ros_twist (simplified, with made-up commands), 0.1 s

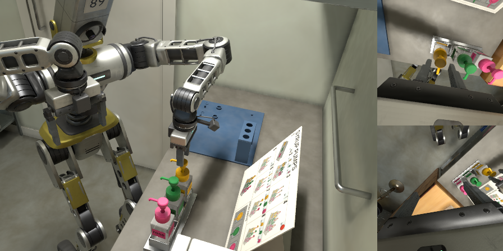R 364 -175 404, 0 0 -100, 0 100 0, 110. L 439 99 212, 0 0 -100, 50 -87 0, 42. Base. Camera 1006 -431 920, -58 55 -60, 67 74 5

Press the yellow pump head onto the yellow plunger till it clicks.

right_twist: {linear: {x: 0.000, y: 0.000, z: 0.000}, angular: {x: 0.00, y: 0.00, z: 0.00}}
right_gripper: {position: 0.110}
left_twist: {linear: {x: -0.061, y: -0.033, z: 0.170}, angular: {x: 0.00, y: 0.00, z: 0.00}}
left_gripper: {position: 0.082}
cmd_vel: {linear: {x: 0.000, y: 0.000}, angular: {z: 0.00}}
